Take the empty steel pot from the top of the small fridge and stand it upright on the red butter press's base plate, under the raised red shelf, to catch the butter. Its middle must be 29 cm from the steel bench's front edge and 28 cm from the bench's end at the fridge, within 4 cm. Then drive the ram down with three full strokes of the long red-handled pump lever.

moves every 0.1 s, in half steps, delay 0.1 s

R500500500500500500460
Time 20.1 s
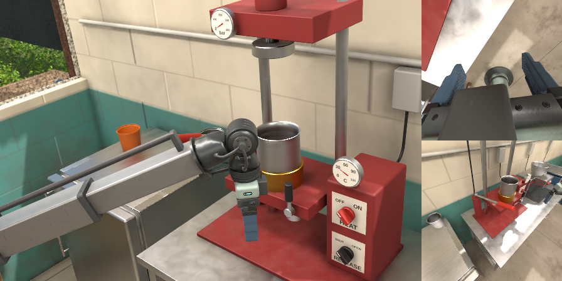C526 R507667480500600500504500400094e484618480

R493504505500500500460
R483508511501500498460
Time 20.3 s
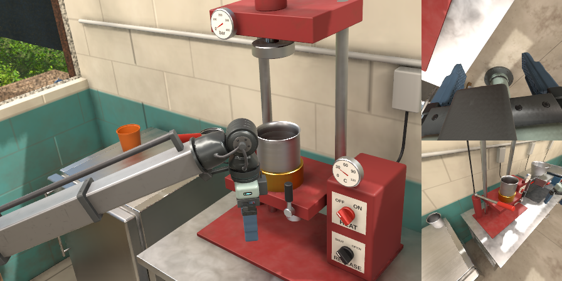C526 R507667480500600500504500400089e483618481

R462514525502500496461
R440522541501500494500
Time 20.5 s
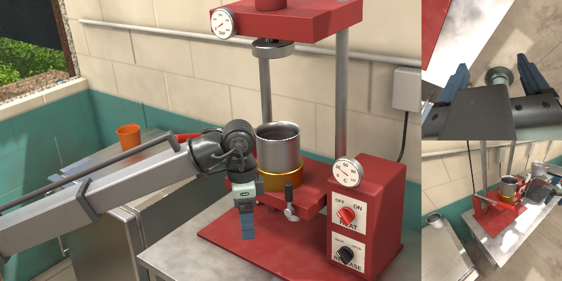C526 R504669482501600501504500400071e479619482

R423530557502500492500
R414534566503500490500
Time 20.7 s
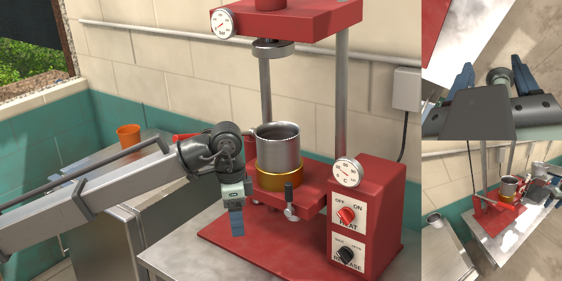C526 R496671488504600501504501400053e470622487

R414534570503500490500
R415532573502502492500
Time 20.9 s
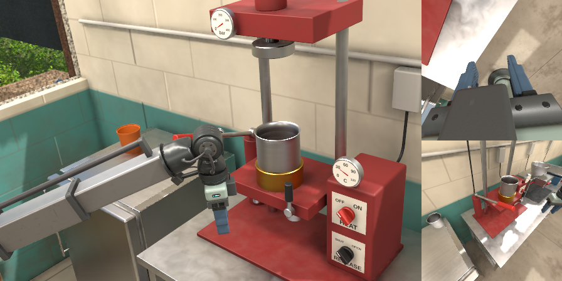C526 R489674493507600502504501400050e465624490

R419532573502502492500
R423530575503500490500
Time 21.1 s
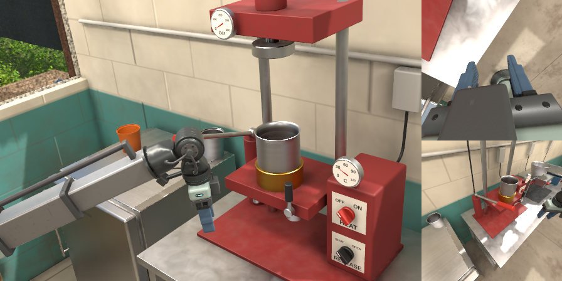C526 R478678503511599502503502400050e449630499

R422530581505500491500
R427528584504500493500
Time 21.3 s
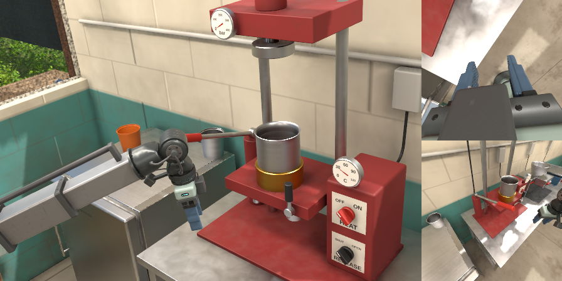C526 R470682511514599504503503400050e439633506

R430528588502500492500
R434526590503500490500
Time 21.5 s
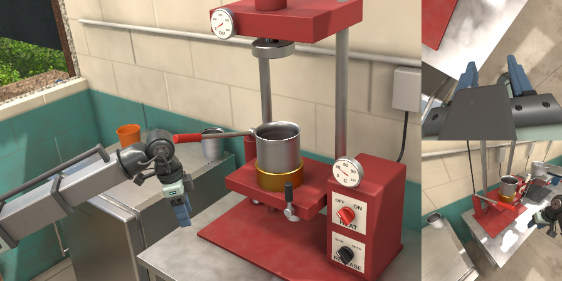C526 R463684520517598504504504400050e430636513

R435524595505500491500
R442522596504502493500
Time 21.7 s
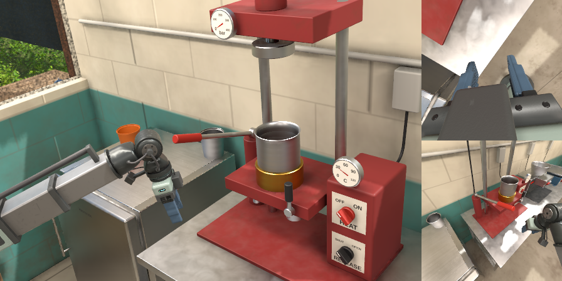C526 R456687530521598505504505400050e421639521

R449522600502502492500
R453520604503500490500
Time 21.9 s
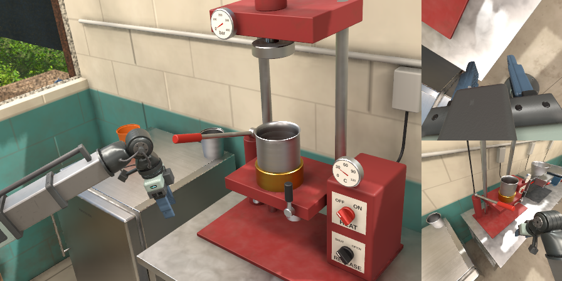C526 R450689540523597506503505400050e414642530

R459516605505500491500
R465514608504500493500
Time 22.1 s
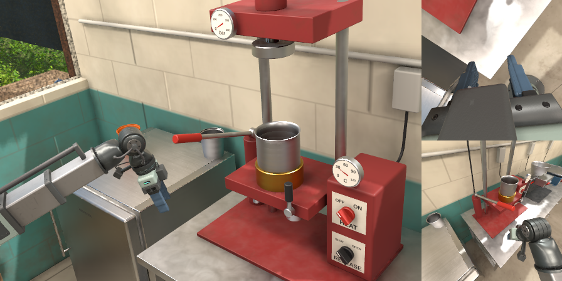C526 R447691549526596506503506400050e411643534

R472512611502500492500
R479510615503500490500
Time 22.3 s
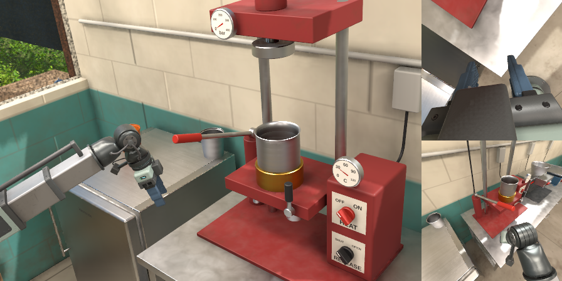C526 R442693563530595507503507400050e404646548

R486506614505500491500
R492504615505500491500
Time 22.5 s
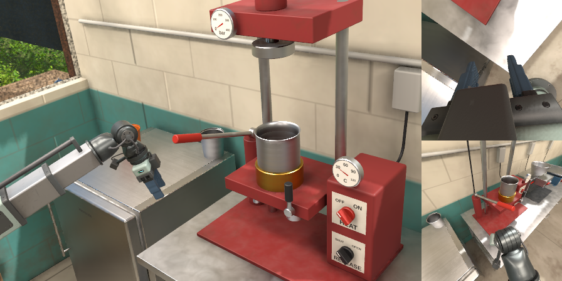C526 R441693572532594508503507400050e402646553

R500502617505500491500
R505500617502500492500
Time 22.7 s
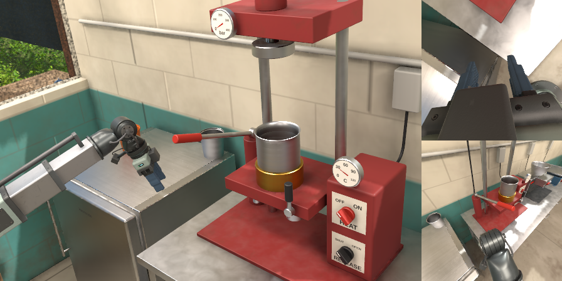C526 R440694587536593509503509400050e400647568

R512496616502500492500
R517494615503500490500
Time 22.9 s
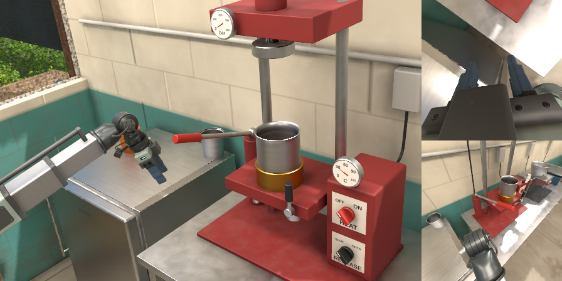C526 R441693597538592509503509400050e400648574

R523494613505500491500
R525492614505500491500
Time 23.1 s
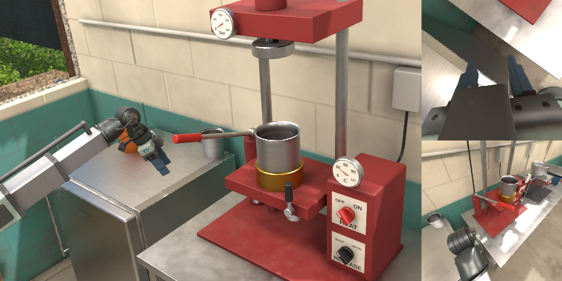C526 R444693611542590511504510401050e401647590

R529492614503500490500
R529492614503500490500
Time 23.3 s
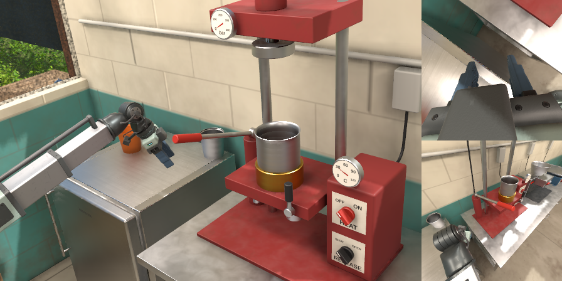C526 R446692620544589512504511401050e402647595

R530494617503500490500
R530494612505500491500
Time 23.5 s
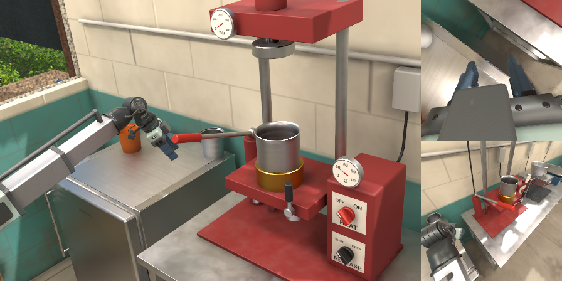C526 R450691636548587512504512401050e405647612

R528496611504500493500
R532496613502500492500
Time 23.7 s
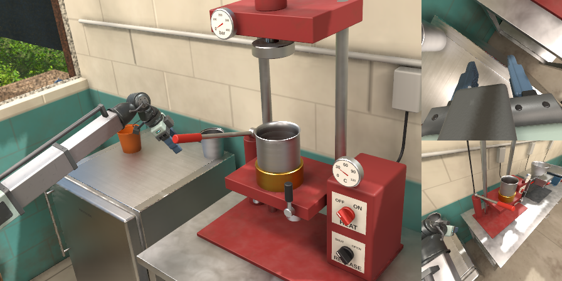C526 R453691647550585513504513401050e407647622

R533496611503500490500
R536498613503500490500
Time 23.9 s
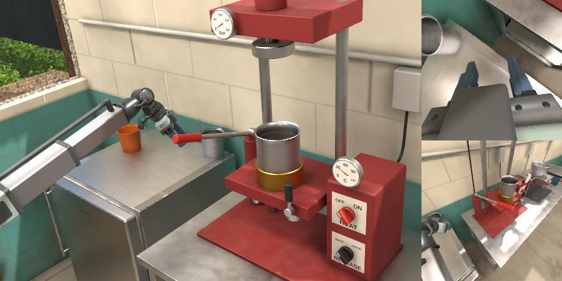C526 R456690659553584514505513401050e409648633

R538504610503500490500
R542508610503500490500
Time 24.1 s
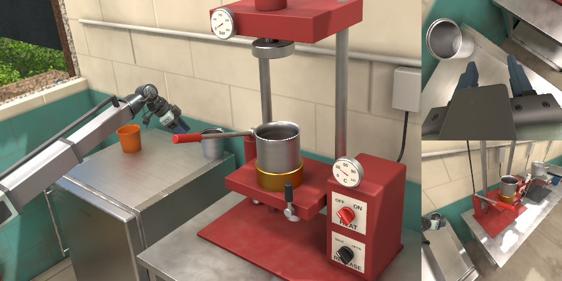C526 R459690668555582514505514401050e410648638

R543512596504500493500
R544516577504500493500
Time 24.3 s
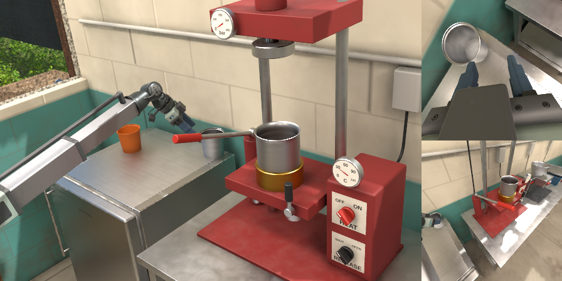C526 R464692681558580515505515401050e415650654

R535520550
R524520528500500496500
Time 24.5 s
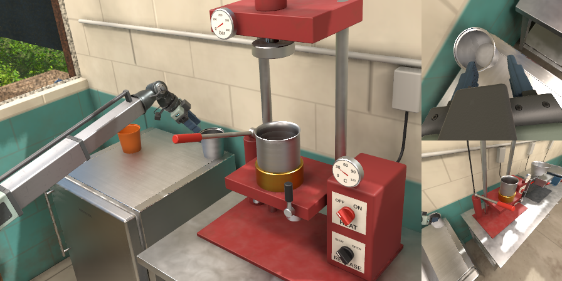C526 R467693686560579516505516401050e417652657

R515512510
hold
